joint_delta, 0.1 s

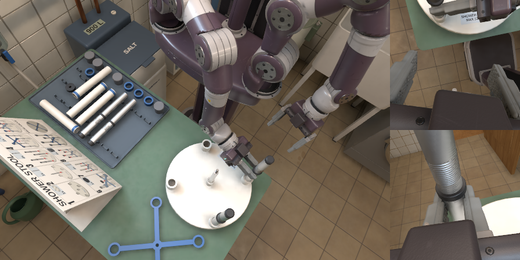R joints -61 58 26 87 -26 -62 4, 254 346 139, 7 93 -35, 100 -8 -1, 24. L joints 92 -9 37 137 43 32 -154, 138 342 239, 37 -15 -92, -37 -93 0, 94. Torso joints 823. Base. Camera 618 258 968, -39 -18 -90, -60 79 10

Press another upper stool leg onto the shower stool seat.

R499514499489501508497476 L499502500499500500501500 B500500500
